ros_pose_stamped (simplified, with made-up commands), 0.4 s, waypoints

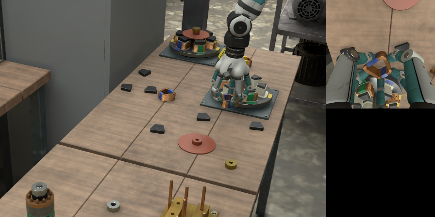R 462 130 948, 1 0 -100, 61 -80 0, 47, tips 0 -33 146, 31 -8 145, 17 24 145, -18 25 145, -34 -10 145. Base. Camera 219 1644 1707, 26 -84 -47, -94 -32 6
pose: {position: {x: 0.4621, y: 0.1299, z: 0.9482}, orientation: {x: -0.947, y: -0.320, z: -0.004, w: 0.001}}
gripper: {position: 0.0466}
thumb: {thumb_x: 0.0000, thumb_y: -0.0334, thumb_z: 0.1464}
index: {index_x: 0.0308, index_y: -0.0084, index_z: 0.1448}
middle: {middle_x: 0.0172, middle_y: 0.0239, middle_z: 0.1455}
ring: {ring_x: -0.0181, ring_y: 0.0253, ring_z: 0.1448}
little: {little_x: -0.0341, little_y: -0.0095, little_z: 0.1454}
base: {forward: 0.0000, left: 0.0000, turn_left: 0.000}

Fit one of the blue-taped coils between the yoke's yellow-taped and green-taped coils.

pose: {position: {x: 0.4692, y: 0.0751, z: 0.9813}, orientation: {x: -0.996, y: -0.094, z: -0.004, w: 0.001}}
gripper: {position: 0.0319}
thumb: {thumb_x: 0.0000, thumb_y: -0.0177, thumb_z: 0.1397}
index: {index_x: 0.0148, index_y: -0.0074, index_z: 0.1388}
middle: {middle_x: 0.0063, middle_y: 0.0088, middle_z: 0.1370}
ring: {ring_x: -0.0082, ring_y: 0.0124, ring_z: 0.1378}
little: {little_x: -0.0161, little_y: -0.0092, little_z: 0.1384}
